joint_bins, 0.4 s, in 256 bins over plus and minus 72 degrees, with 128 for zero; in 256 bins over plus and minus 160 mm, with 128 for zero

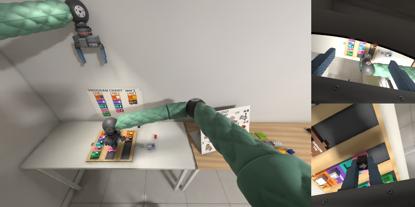R joints 72 2 -101 100 -107 76 22, 524 288 77, -7 10 -99, -98 20 9, 19. L joints 121 55 -105 100 109 -98 44, 756 352 575, 0 0 -100, 0 -100 0, 110. Torso joints 751. Camera 150 7 761, 77 0 -63, 0 -100 0

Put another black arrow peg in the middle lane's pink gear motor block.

128 125 127 122 132 127 108 0 128 128 128 128 128 128 128 255 128
